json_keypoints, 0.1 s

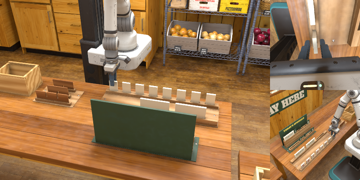R 123 -300 74, 0 -1 -100, 11 -99 1, 26. Base. Camera 734 -1455 885, -32 77 -55, 93 38 -2
{"arm": {"points": [123.3, -299.7, 194.1, 120.6, -277.5, 74.0, 125.6, -323.4, 74.3]}, "base": [0.0, 0.0, 0.000]}

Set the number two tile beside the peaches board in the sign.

{"arm": {"points": [123.2, -299.9, 193.9, 122.0, -290.7, 73.8, 124.2, -310.7, 73.9]}, "base": [0.1, 0.0, 0.000]}
